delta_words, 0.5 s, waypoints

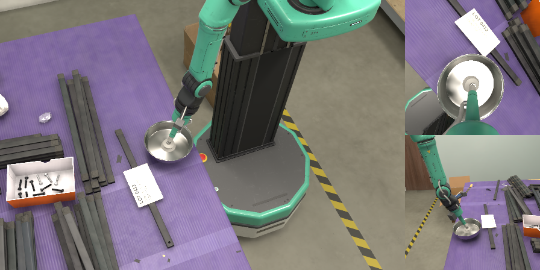R -32 1276 805, -31 93 -21, -94 -26 21, 0. Camera 1286, 5 83 56, 100 -6 0

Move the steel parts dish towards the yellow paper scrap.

R right 36 up 41 near 78 tipaway 3 ccw 10 tipright 4
